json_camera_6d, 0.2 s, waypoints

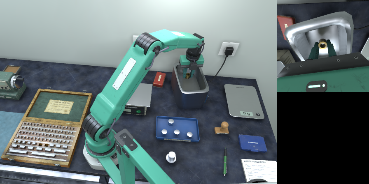R 261 -89 1131, 0 65 76, 100 -6 5, 26. Camera 1805, 0 -65 -76
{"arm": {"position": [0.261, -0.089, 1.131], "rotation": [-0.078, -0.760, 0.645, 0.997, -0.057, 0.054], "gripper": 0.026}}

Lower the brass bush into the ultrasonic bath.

{"arm": {"position": [0.259, -0.071, 1.151], "rotation": [-0.079, -0.761, 0.644, 0.997, -0.058, 0.053], "gripper": 0.000}}
